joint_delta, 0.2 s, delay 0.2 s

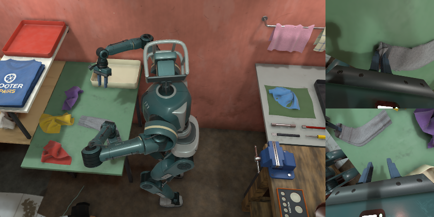R joints 83 66 -77 104 106 -79 -24, 455 -254 971, 7 41 -91, 88 -46 -14, 40. L joints 100 28 -125 122 76 -53 126, 348 74 819, 7 -12 -99, 48 -86 14, 7. Torso joints 365. Base. Camera -42 918 2274, 6 -61 -79, -100 -8 -1

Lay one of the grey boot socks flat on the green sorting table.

L532424546429656404440501 B500500500
